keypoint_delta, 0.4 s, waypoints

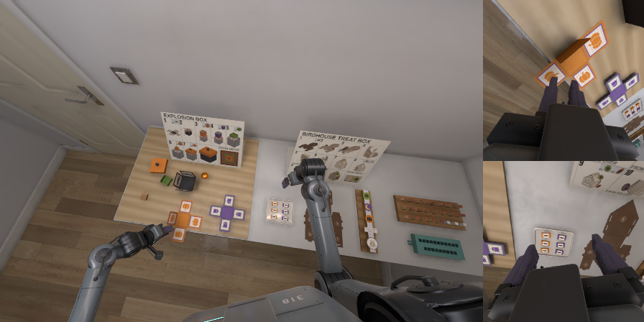R 247 788 198, 0 100 0, 98 0 20, 94. L -347 884 -7, 25 94 22, 77 -33 54, 22. Base. Camera 989, 0 93 36, 100 0 0

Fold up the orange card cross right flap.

R500500500501500500501500500 L527515430453486559492495534 B500500500
